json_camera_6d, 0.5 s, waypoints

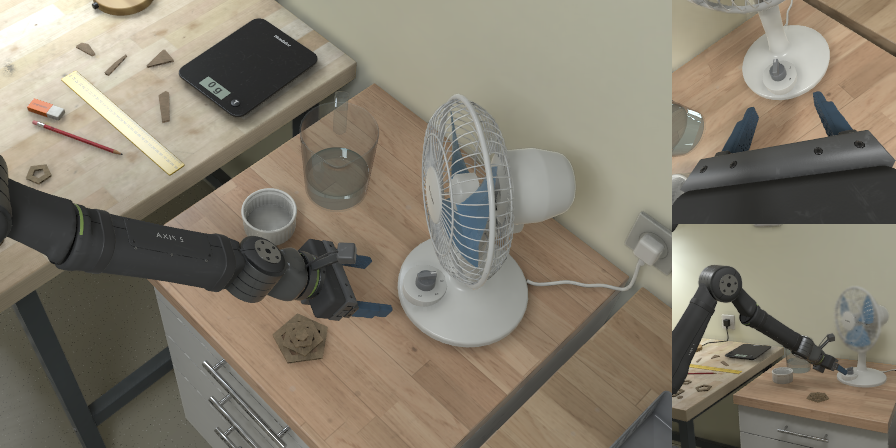R 55 94 1356, 75 15 65, 32 77 -54, 79. Camera 1202, 3 -59 -81
{"arm": {"position": [0.055, 0.094, 1.356], "rotation": [0.581, -0.616, -0.532, 0.322, 0.774, -0.545], "gripper": 0.079}}

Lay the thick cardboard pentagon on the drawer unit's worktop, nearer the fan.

{"arm": {"position": [-0.057, 0.135, 1.341], "rotation": [0.657, -0.530, -0.536, 0.180, 0.801, -0.571], "gripper": 0.095}}
